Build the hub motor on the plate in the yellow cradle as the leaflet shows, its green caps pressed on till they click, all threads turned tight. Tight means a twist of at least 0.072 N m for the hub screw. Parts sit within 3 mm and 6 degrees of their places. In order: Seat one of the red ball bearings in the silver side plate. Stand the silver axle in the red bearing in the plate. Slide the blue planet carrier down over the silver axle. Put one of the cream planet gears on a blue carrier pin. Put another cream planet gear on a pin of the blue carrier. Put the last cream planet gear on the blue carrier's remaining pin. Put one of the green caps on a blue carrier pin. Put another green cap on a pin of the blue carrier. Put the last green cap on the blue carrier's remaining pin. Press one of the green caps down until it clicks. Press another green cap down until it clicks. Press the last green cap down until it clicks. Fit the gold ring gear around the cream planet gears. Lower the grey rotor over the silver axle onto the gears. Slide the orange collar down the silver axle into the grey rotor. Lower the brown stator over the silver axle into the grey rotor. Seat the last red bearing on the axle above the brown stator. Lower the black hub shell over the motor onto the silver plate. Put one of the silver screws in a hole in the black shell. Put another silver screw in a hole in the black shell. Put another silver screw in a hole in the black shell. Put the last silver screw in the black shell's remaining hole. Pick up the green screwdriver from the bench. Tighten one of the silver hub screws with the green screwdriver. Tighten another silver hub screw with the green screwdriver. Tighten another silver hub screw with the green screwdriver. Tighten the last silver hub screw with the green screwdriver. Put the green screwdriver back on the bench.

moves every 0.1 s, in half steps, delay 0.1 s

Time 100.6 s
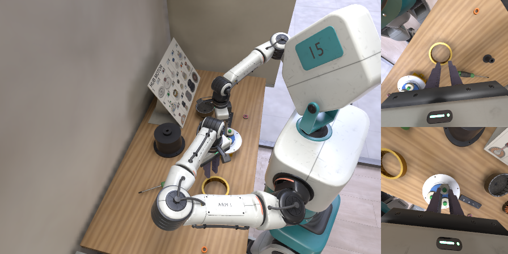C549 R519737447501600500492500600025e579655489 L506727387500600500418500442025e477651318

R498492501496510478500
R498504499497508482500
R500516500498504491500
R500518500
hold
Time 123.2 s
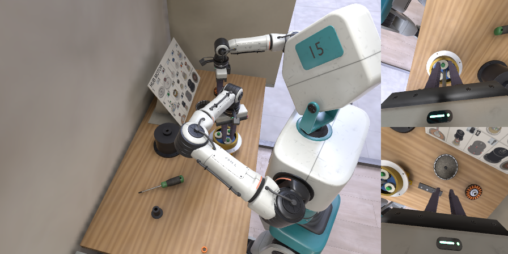C549 R522731504501600499500501600041e598659499 L527734434500600501403500474025e489654371

R432536492501500502540 L462478413
R440540492501500502540 L460484404
R454540494501500502534 L459488402
R472536496 L459490402e477496396
R486528498 L458492403
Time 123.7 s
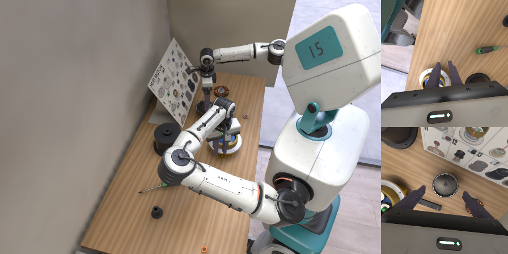C549 R507742502500600500500500600122e581664493 L515728409500600501403500474025e479649347

R496516501 L464496413
L469498425
L474498443
L481498462
L491500479
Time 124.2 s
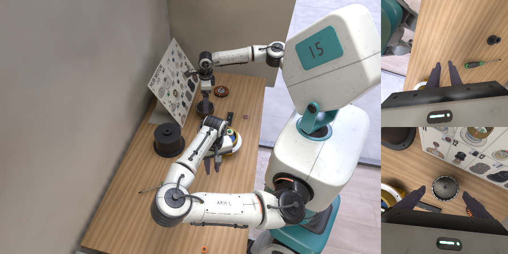C549 R506745502500600500500500600122e580667492 L507727389500600501403501474025e476652321

L498500493
hold
hold
hold
hold
R499514502
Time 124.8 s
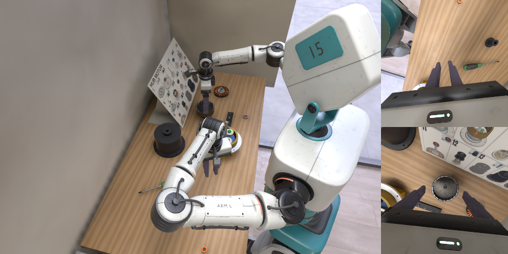C549 R506745502500600500500500600122e580667492 L506727387500600500403500474025e477652318

R499530504
R499540504
R498540501500500500500
R500534500
R500524500
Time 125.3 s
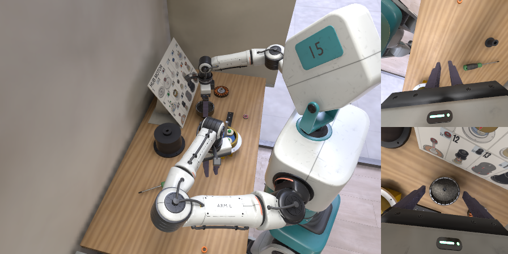C549 R505752502500600500500500600122e579671492 L506727387500600500403500474025e477652318

hold
hold
R499500502
R499500502500500500460
R500500500500500500460
